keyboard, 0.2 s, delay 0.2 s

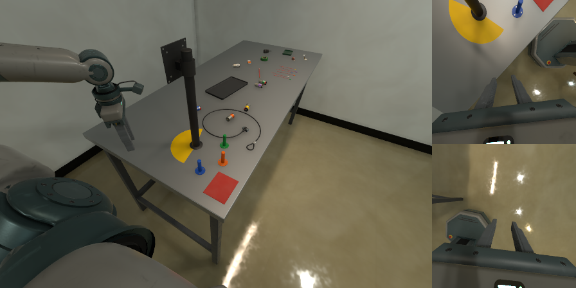R 560 480 57, 0 100 0, 86 0 -51, 42. L -298 444 460, 0 100 0, 32 0 -95, 42. Base. Head 35 44. Camera 591, 0 70 71, 100 0 0

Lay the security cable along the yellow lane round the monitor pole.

B 10 -19 2.9
